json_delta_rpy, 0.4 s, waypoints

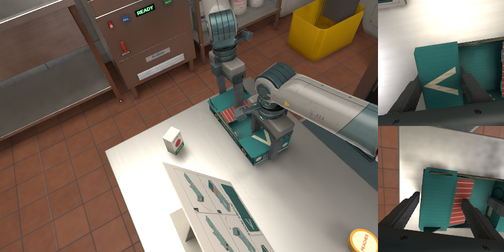R 583 -165 49, 0 16 -99, 2 99 16, 92. L 588 19 21, 0 -1 -100, -2 -100 1, 71. Camera 895 316 692, -18 -58 -80, -88 46 -14

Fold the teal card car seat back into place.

{"right": {"position": {"x": -0.5, "y": -4.9, "z": -17.4}, "rotation": {"roll": -7.4, "pitch": 0.1, "yaw": 0.1}, "grip": 0.61}, "left": {"position": {"x": -0.3, "y": 0.0, "z": -0.8}, "rotation": {"roll": 0.3, "pitch": 0.2, "yaw": 0.2}, "grip": 0.51}}
